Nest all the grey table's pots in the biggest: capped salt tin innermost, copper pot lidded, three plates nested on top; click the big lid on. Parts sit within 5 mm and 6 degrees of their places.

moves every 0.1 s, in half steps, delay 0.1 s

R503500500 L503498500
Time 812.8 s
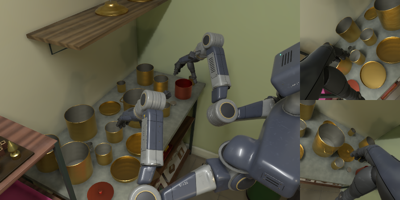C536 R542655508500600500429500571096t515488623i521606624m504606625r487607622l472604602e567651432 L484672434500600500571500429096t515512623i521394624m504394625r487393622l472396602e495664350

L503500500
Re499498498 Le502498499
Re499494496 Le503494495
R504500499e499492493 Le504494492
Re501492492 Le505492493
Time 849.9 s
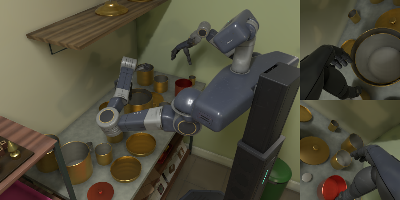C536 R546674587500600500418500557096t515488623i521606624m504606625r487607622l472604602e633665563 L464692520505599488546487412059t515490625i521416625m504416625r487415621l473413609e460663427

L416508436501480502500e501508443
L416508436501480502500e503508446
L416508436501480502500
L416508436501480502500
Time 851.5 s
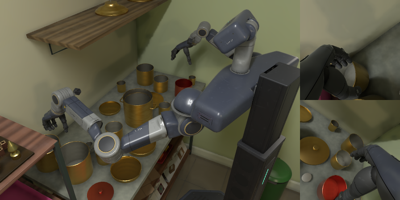C536 R546674586500600500418500557096t515488623i521606624m504606625r487607622l472604602e633665563 L388700465508600496589491455059t515490625i521416625m504416625r487415621l473413609e463663403

L437504453501484502500
L455502466501490502500
L478500482500494503500
hold
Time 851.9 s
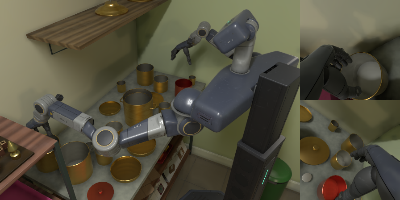C536 R546674587500600500418500557096t515488623i521606624m504606625r487607622l472604602e633665563 L375701456508600498593492464059t515490625i521416625m504416625r487415621l473413609e462661408

hold
hold
hold
L503498500
L502498503
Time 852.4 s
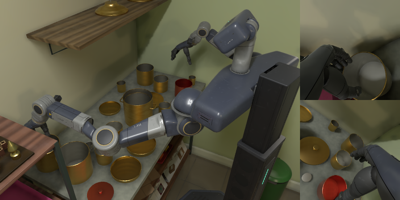C536 R546674586500600500418500557096t515488623i521606624m504606625r487607622l472604602e633665563 L375701456507600497593492465059t515490625i521416625m504416625r487415621l473413609e462661407

hold
hold
hold
L522498493500494500500
L547498485500486500500
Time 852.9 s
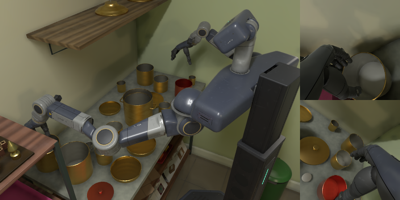C536 R546674587500600500418500557096t515488623i521606624m504606625r487607622l472604602e633665563 L375701456507600497594492465059t515490625i521416625m504416625r487415621l473413609e462662406

L570498475500480500500
L584500471500476500500e531522429
L590500469500474500500e532516434
L592500471502472499500
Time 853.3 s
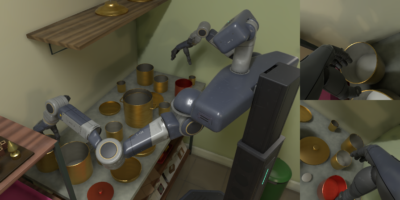C536 R546674586500600500418500557096t515488623i521606624m504606625r487607622l472604602e633665563 L391701451507600499598493481059t515490625i521416625m504416625r487415621l473413609e469667390

L592500471500472497500
L587500471499474498500
L571500477499478498500
L550500483500484497500e513504484
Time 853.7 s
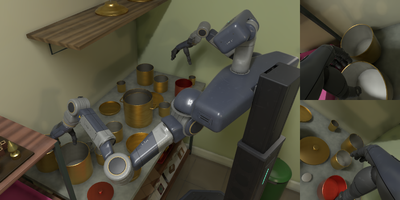C536 R546674587500600500418500557096t515488623i521606624m504606625r487607622l472604602e633665563 L410701445506600500600494501059t515490625i521416625m504416625r487415621l473413609e476672381

L527500492
hold
hold
hold
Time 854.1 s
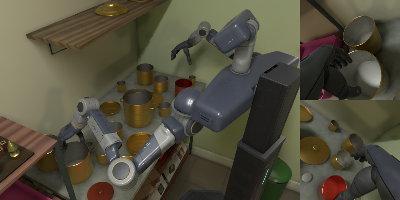C536 R546674587500600500418500557096t515488623i521606624m504606625r487607622l472604602e633665563 L415701443507600501600493506059t515490625i521416625m504416625r487415621l473413609e477672380

L502524499
L499552498498500501500
L499574498
L500582497e517536502
